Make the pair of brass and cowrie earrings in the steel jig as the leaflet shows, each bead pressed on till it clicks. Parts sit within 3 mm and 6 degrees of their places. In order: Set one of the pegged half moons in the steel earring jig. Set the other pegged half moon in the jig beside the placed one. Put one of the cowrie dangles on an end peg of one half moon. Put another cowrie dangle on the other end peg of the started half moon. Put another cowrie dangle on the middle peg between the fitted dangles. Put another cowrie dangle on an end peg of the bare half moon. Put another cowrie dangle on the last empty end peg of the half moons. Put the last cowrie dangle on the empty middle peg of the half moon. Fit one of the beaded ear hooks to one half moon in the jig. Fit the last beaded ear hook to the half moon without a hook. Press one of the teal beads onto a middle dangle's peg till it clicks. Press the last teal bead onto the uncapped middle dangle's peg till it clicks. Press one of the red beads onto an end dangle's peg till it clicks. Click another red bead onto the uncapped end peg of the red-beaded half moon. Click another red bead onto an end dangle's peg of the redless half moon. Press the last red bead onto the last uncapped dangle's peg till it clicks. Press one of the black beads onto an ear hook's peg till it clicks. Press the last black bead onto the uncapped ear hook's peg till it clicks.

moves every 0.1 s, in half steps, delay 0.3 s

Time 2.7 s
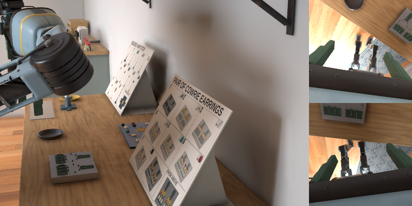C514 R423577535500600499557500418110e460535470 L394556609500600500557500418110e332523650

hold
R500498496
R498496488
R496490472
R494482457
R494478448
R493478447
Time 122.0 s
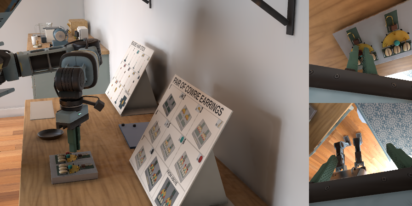C514 R390571502500600500476500403110e367536432 L442620569500600501464501407011e445557646

hold
hold
hold
L500504500
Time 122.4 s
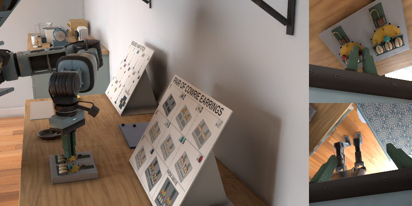C514 R390571502499600500476500403110e367535432 L440621564500600501458501409011e446557641

L500508500
L500508500
L500506500
L500504500499500498500
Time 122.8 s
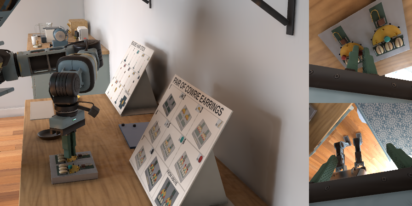C514 R390571502500600500476500403110e367535432 L440622564500600501458501409011e446557641

L500506500
L501510502
L501514502
L500516500
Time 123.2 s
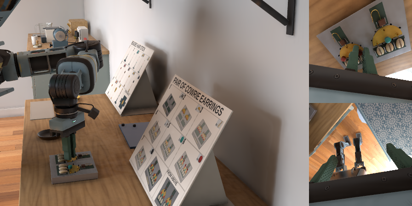C514 R390571502500600500476500403110e367535432 L440623564500600501458501409011e446558641

L500522500
L500524500
L501526502
hold
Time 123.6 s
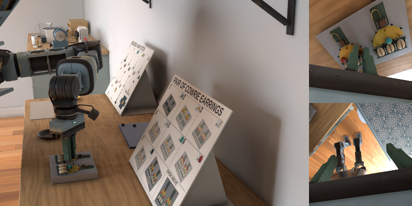C514 R390571502500600500476500403110e367535432 L440624564501600500458501409011e446558641

L501524502
L501516502
L501508502
L501504502
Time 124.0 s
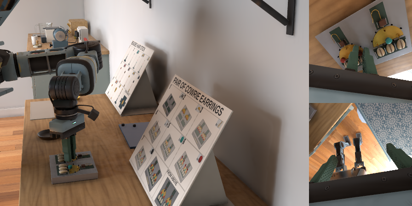C514 R390571502500600500476500403110e367535432 L440624564501600500458501409011e446559641

L500502500
hold
hold
L501500502
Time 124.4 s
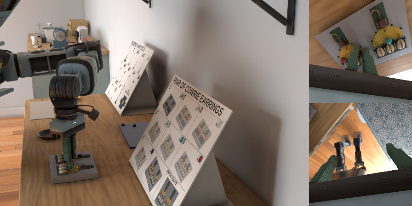C514 R390571502500600500475500403110e367535432 L440624564500600500458500409011e446559641

hold
L500500500
hold
hold
L500498500
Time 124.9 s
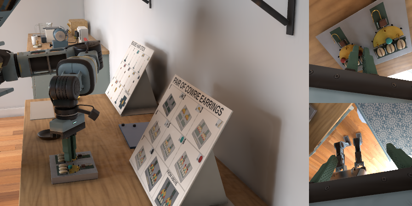C514 R390571502500600500476500403110e367535432 L440624565500600500458501409011e446559642

hold
hold
hold
hold
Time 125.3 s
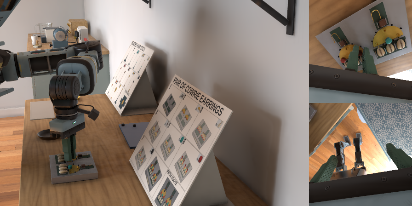C514 R390571502500600500476500403110e367535432 L440624564500600501458501409011e446559641

L500502500
L500502500500500500510
L498502501500500500505
hold
hold
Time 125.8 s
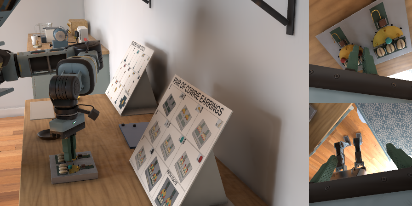C514 R390571502500600500476500403110e367535432 L440624565500600501458501409012e446559641

hold
hold
hold
hold
hold
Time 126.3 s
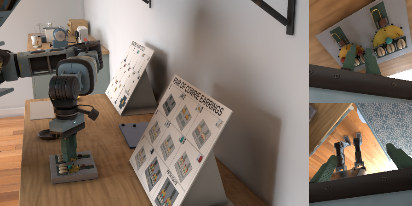C514 R390571502500600500476500403110e367535432 L440624565500600500458501409017e446559641

L500494500
L501486502
L509478511500494500500
L517474525500484500503
L529476548498470501500
L543484572498456501500e477488568
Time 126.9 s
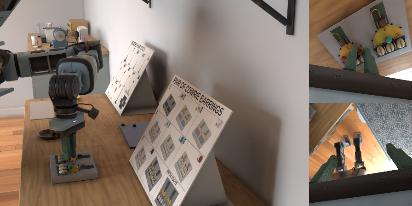C514 R390571502500600500476500403110e367535432 L440623565500600500458501409016e446558642

L556492590500444500500
L563496600500438500500
L566500605501436502500
L566502605501436502500
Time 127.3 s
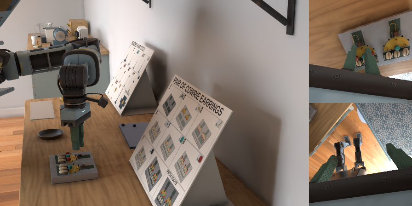C514 R390571502500600500476500403110e367535432 L447618575500600500479500402019e443556653

L564502604502436499500
L564500604502434499500e463500553
L565500603502434499500
L567498602500436500500
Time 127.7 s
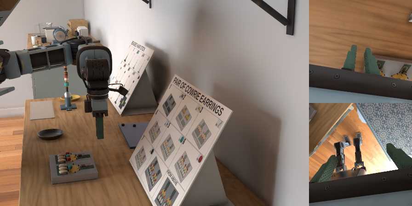C514 R390571502500600500476500403110e367535432 L461617598499600500527500404019e434557671

L565498603500436500500
L566502605502436499500
L565502603502436499500e489498513
L565502603502436499500
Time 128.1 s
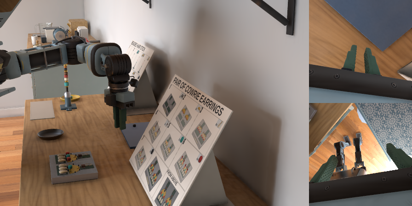C514 R390571502500600500476500403110e367536432 L476617621499600500570500429019e426559681

L566506605500436500500
L564516601500436500500
L558524589502444499500
L548526572502456499500
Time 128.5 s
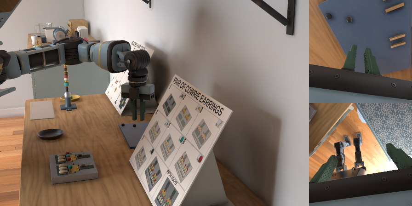C514 R390571502500600500476500403110e367536432 L490618644499600500596501472019e424559684

L534522547502470499500
L520516528502482499500
L511508512502492499500
hold
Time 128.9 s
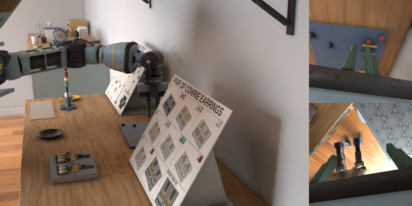C514 R390571502500600500476500403110e367536432 L503622665499600500599501514019e427562680

hold
hold
L499506498
L499514498499500498500
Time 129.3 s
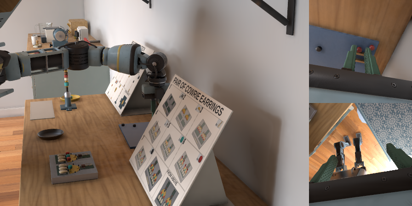C514 R390571502500600500476500403110e367536432 L506624669499600500597501523019e429563678

L500516500
L500512500
L499508498
hold
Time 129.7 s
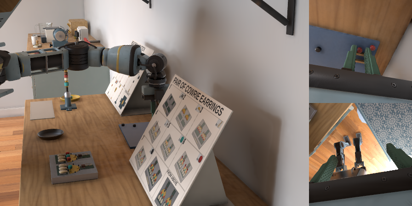C514 R390571502500600500476500403110e367536432 L505626668500600500597500523019e429564678

hold
L501500502500500500481
hold
hold
